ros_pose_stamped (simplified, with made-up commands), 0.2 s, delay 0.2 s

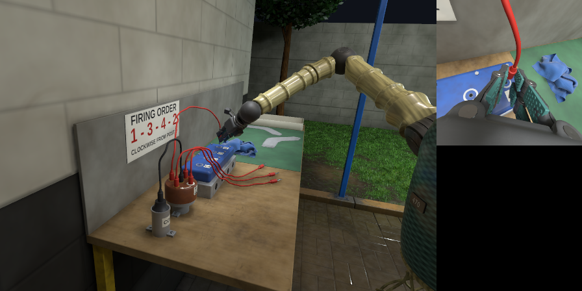R 757 -579 173, 54 -54 -64, -71 -71 1, 15. Camera 597 643 520, 14 -94 -31, -99 -16 5
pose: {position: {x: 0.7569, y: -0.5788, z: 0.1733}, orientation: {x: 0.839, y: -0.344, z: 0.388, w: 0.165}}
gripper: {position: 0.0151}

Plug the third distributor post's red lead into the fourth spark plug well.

pose: {position: {x: 0.7570, y: -0.5794, z: 0.1698}, orientation: {x: 0.839, y: -0.344, z: 0.388, w: 0.165}}
gripper: {position: 0.0000}
